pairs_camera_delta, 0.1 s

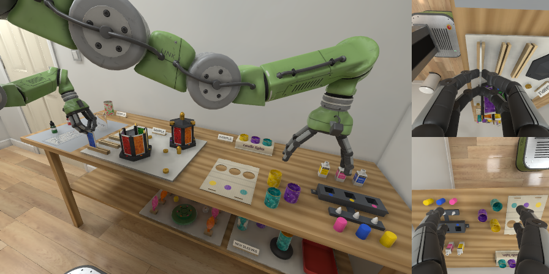R 298 64 504, -5 90 44, -93 -20 31, 126, tips 18 -74 147, 18 74 147, -18 74 147, -18 -74 147. L -550 -33 870, 35 90 27, 37 -40 84, 0, tips 19 7 146, 18 -7 147, -18 -4 146, -18 6 145. Base. Camera 499, 4 -90 -44

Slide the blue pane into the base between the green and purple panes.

R: position x=+0 y=+0 z=+0 rotation rx=+0.0 ry=+0.0 rz=-0.1 | L: position x=+0 y=-4 z=-2 thumb thumb_x=+0 thumb_y=-23 thumb_z=-13 index index_x=+0 index_y=+33 index_z=-21 middle middle_x=+0 middle_y=+29 middle_z=-19 ring ring_x=+0 ring_y=-28 ring_z=-18 | base forward=+0 left=+0 turn_left=+0.0
